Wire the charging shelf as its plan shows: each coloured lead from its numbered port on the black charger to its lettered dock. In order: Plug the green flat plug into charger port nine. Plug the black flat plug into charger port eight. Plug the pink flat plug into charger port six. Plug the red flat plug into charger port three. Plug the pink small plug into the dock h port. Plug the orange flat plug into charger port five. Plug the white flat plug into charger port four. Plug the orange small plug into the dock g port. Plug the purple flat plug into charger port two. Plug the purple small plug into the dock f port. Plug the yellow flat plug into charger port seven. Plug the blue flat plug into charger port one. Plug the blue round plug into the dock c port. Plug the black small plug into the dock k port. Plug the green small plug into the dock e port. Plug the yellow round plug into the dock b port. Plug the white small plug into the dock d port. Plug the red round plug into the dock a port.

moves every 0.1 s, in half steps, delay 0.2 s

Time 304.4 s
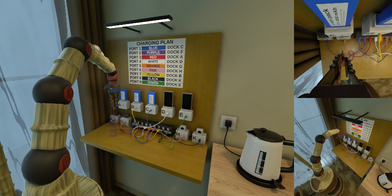C516 R443592516503600505590499456009e429495411

R511494514
R505496504
hold
hold
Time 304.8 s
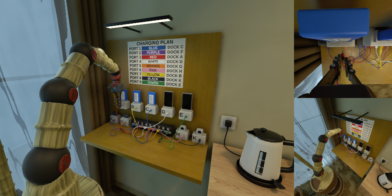C516 R445592521503600506590500457009e430497415

hold
hold
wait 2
R508496502498498501500
R514498508496498500500
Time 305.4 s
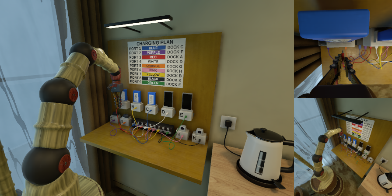C516 R445592522503600506590500457009e430497415

R513498509
R506496506
R502494503
R502494503
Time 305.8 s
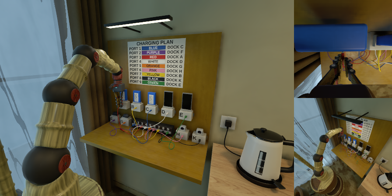C516 R447592524503600504591499458009e431500418

R505496504500502500500
R506496506500504500500
R506496506500504500500
R507496507500504500500
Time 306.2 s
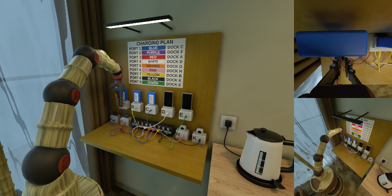C516 R447592525503600504590499457009e431501420

R509496511
R509494511
R509494511
hold
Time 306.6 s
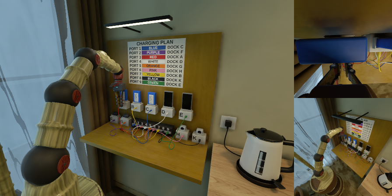C516 R448592526502600502589499455009e432503422

R508494505
R507496503
R503496498
R500498493
